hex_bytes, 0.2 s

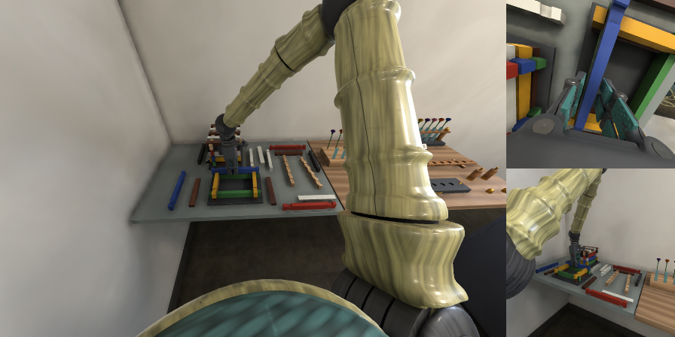R -99 538 615, 4 100 0, 4 0 -100, 28. Base. Head -26 41. Camera 622, 0 66 75, 100 0 0

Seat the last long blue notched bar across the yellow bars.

7ED808778800800800C08800800800800800
